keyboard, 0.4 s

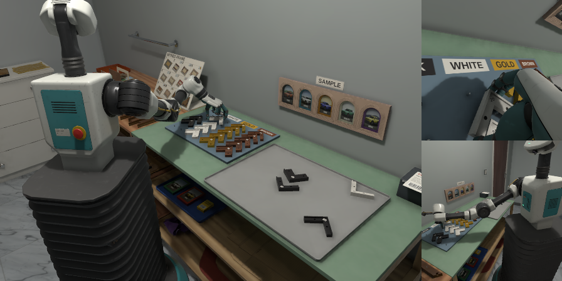R -13 704 1561, 3 100 0, 99 -3 -10, 69, tips 15 5 125, 24 89 125, 7 89 125, -10 42 56, -22 42 51. Base. Camera 754, -3 47 88, 100 6 0

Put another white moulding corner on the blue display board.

> f12 j1 x14
